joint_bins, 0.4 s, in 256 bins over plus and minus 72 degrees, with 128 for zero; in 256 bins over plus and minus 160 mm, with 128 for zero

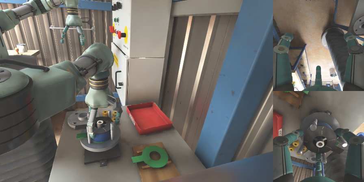R joints 65 73 -69 124 -134 111 30, 372 -366 120, 0 0 -100, -96 29 0, 99, tips 0 -54 147, 51 30 147, -52 29 147. L joints 117 46 -96 109 -108 119 -54, 438 221 329, 0 0 -100, 21 -98 0, 142, tips 0 82 147, 71 -41 147, -71 -41 147. Torso joints 378. Base. Camera 235 -782 462, 51 74 -43, 84 -54 5

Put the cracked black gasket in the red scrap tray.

128 128 128 128 128 128 128 140 128 134 127 124 126 128 132 126 128 128 128 128 128 128 128 128 255 128 128 128 128 128 128 128 128 128 128 128 128 128
